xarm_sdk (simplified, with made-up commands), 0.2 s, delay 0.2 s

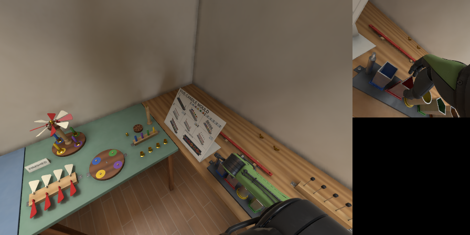R 318 -436 896, -8 -2 -100, 22 -98 0, 49, tips 15 15 124, 24 79 126, 6 79 125, -10 40 66. Base. Camera 127 -31 1592, 67 -27 -69, -37 -93 0
arm.set_servo_cartesian([317.9, -435.7, 896.2, 179.9, 4.5, 12.8])
arm.set_gripper_position(431)
arm.move_thumb(15.2, 15.2, 124.3)
arm.move_index(24.1, 78.8, 125.6)
arm.move_middle(6.2, 79.0, 125.3)
arm.move_ring(-10.0, 40.2, 65.8)
base.move(0.0, 0.0, 0.0)

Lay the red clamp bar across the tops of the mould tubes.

arm.set_servo_cartesian([318.0, -435.5, 945.3, 179.9, 4.5, 12.8])
arm.set_gripper_position(430)
arm.move_thumb(15.4, 15.3, 124.3)
arm.move_index(24.3, 79.3, 125.6)
arm.move_middle(6.1, 79.2, 125.3)
arm.move_ring(-9.9, 40.2, 65.9)
